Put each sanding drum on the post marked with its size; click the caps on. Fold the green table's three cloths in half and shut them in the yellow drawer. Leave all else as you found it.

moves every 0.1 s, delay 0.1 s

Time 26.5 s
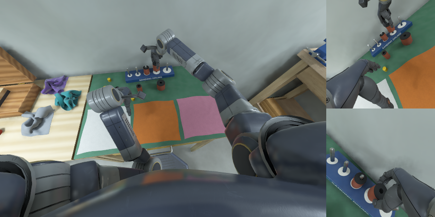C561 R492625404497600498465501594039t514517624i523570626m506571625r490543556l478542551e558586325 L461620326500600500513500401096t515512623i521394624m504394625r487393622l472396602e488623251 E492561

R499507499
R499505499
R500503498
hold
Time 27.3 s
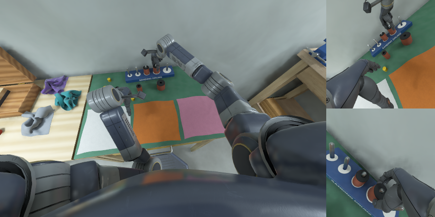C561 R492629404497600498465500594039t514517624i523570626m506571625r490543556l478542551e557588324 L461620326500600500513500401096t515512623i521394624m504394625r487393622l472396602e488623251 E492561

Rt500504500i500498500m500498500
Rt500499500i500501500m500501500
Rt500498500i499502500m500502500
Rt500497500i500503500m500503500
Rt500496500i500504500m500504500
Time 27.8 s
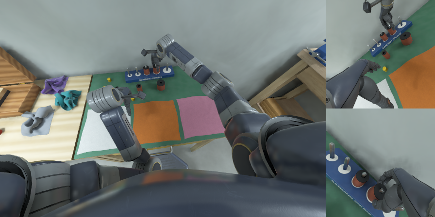C561 R492629404497600498465500594043t514515625i523572626m506573625r490543556l478542551e557588324 L461620326500600500513500401096t515512623i521394624m504394625r487393622l472396602e488623252 E492561

Rt500490500i500513500m500512500r500500503l501498503
Rt501494500r500499504l500499503
Rt501497500r500498507l501498505
Rr500499504l500499503
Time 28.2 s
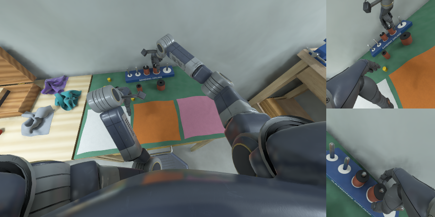C561 R492629404497600498465500594061t514507625i523583626m506583625r490542558l478541553e557587324 L461620326500600500513500401096t515512623i521394624m504394625r487393622l472396602e488623252 E492561

Rt500501500r500501504
Rr500500502l500500502
Rr500500502
Ri501500500
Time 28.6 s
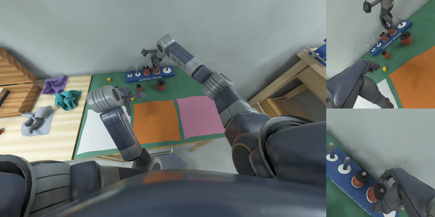C561 R492629404497600498465500594063t515508625i523585626m506585625r490541564l478540557e557587324 L461620326500600500513500401096t515512623i521394624m504394625r487393622l472396602e488623252 E492561

Rr500500501l501500502
Rr500499501
hold
Rr500499501
R501500499
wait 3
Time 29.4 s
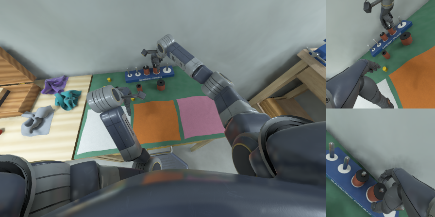C561 R492629404497600498465500594063t515508625i524585626m506585625r490540566l479540559e558588324 L461620326500600500513500401096t515512623i521394624m504394625r487393622l472396602e488623252 E492561

R499492498t500493500i500507500m500507500e502494502
R499483498
R500475499
R500470497
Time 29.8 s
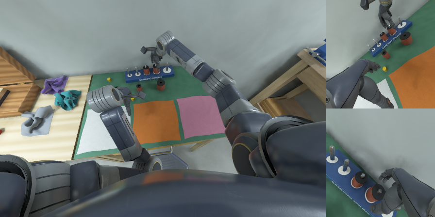C561 R492625404497600498465500594074t515502625i524591626m506591625r490540566l479540559e558585325 L461620326500600500513500401096t515512623i521394624m504394625r487393622l472396602e488623252 E492561

R502472490
R505477482
R508487471501502499500
R510496463501503498500e523510493
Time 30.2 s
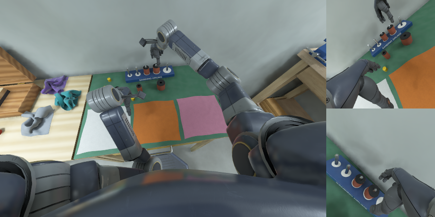C561 R494614399497600499465500594076t515501625i524592626m506592625r490540566l479540559e562583325 L461620326500600500513500401096t515512623i521394624m504394625r487393622l472396602e488623252 E492561

R510500460500502498500
R510503460500502498500
R509510464
R507519469
